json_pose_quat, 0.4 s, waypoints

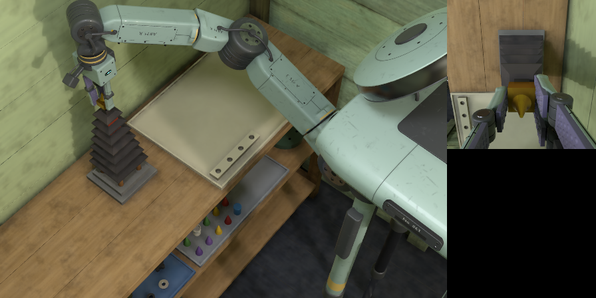R 732 307 1079, 0 0 -100, 100 9 0, 25. Base. Camera -179 793 2247, 42 -41 -81, -70 -71 -1
{"arm": {"position": [0.732, 0.307, 1.079], "rotation": [0.000, -0.674, -0.739, 0.001], "gripper": 0.025}, "base": [0.000, 0.000, 0.000]}

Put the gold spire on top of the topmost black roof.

{"arm": {"position": [0.732, 0.306, 1.074], "rotation": [0.002, -0.673, -0.740, 0.000], "gripper": 0.016}}
